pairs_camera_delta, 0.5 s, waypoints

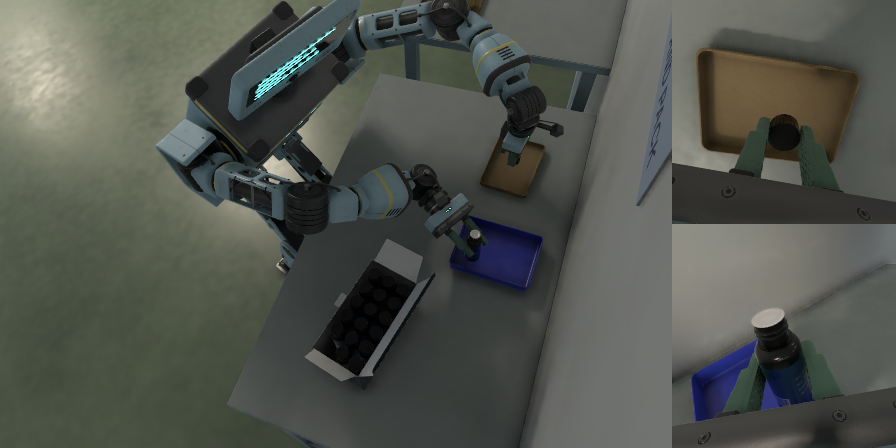R 336 53 1341, 63 75 -21, -78 59 -21, 36. L 476 -179 1489, 15 48 86, -51 78 -35, 29. Base. Camera 2136, -14 -48 -86

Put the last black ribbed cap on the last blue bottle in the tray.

R: position x=-59 y=-88 z=+46 rotation rx=-2.5 ry=-17.1 rz=-26.4 grip=-3 | L: position x=-144 y=-9 z=-65 rotation rx=+0.8 ry=+2.2 rz=+4.3 grip=-3 | base forward=+0 left=+0 turn_left=+0.0
